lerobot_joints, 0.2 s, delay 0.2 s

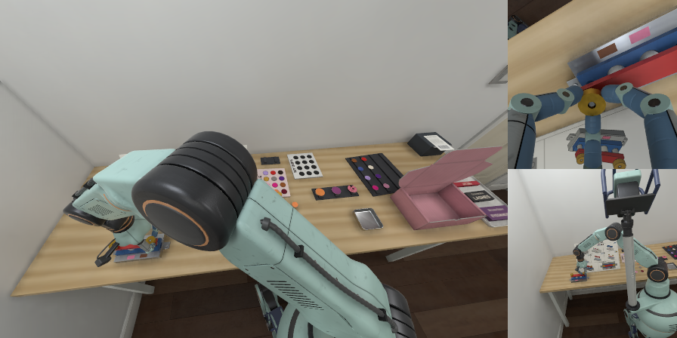R joints -52 38 83 -11 53 37, 335 455 73, 0 0 -100, 93 36 0, 23, tips 0 -19 146, 17 9 146, -17 11 146. Torso joints 194. Base. Camera 50 185 659, 61 -21 -77, -33 -95 0
{"j1.pos": -52.2, "j2.pos": 37.5, "j3.pos": 82.8, "j4.pos": -10.6, "j5.pos": 53.4, "j6.pos": 36.8, "grip.pos": 16, "thumb_x.pos": 0.0, "thumb_y.pos": -19.5, "thumb_z.pos": 146.0, "index_x.pos": 17.4, "index_y.pos": 9.4, "index_z.pos": 146.2, "middle_x.pos": -16.8, "middle_y.pos": 10.6, "middle_z.pos": 145.9, "t1.pos": 194.3, "forward.pos": 0.0, "left.pos": 0.0, "turn_left.pos": 0.0}

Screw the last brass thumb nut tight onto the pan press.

{"j1.pos": -52.0, "j2.pos": 37.2, "j3.pos": 83.4, "j4.pos": -10.4, "j5.pos": 52.9, "j6.pos": 84.8, "grip.pos": 6, "thumb_x.pos": 0.0, "thumb_y.pos": -10.3, "thumb_z.pos": 142.3, "index_x.pos": 2.9, "index_y.pos": 2.5, "index_z.pos": 139.3, "middle_x.pos": -6.3, "middle_y.pos": 2.0, "middle_z.pos": 139.9, "t1.pos": 194.3, "forward.pos": 0.0, "left.pos": 0.0, "turn_left.pos": 0.0}
